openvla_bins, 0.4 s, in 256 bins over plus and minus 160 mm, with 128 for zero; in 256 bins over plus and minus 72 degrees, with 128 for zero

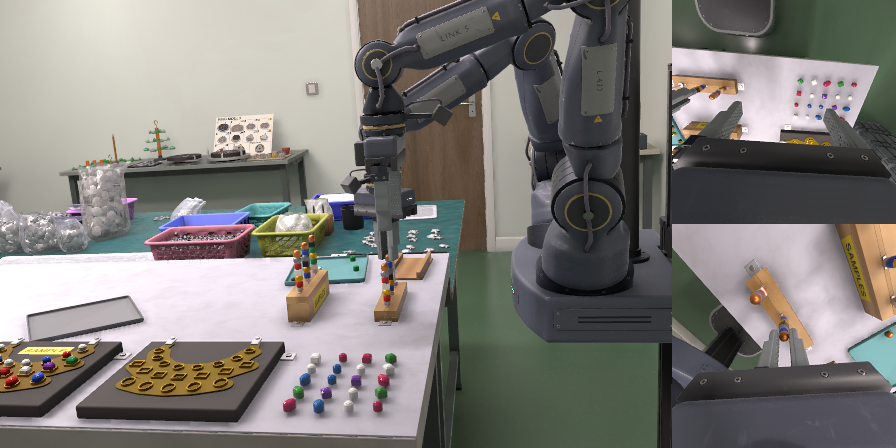R 97 54 1335, 8 97 21, -77 -7 63, 13. L 82 -15 1090, 8 97 21, -20 22 -95, 110. Base. Camera 1297, -8 -97 -21

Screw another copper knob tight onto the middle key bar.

128 128 128 128 126 128 63 128 128 128 128 128 128 255 128 128 128
